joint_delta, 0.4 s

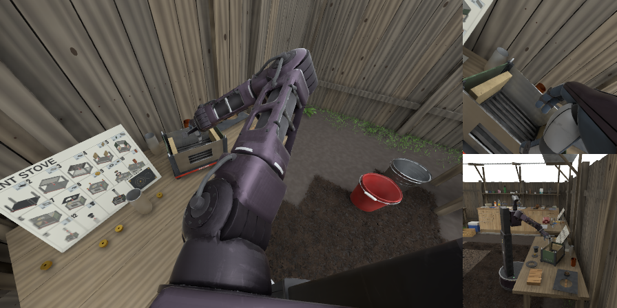R joints 52 123 -86 117 34 -38 92, 251 -591 945, 9 -15 -99, 58 -80 17, 53, tips 13 7 104, 20 72 105, 5 72 105, -8 34 55, -18 33 50. Torso joints 651. Base. Head -85 46. Camera 56 -84 1373, 6 -69 -72, -100 -9 0

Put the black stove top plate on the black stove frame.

R499498498493501506498501t500500500i500500500m500500500r500500499l499500500 B497489500
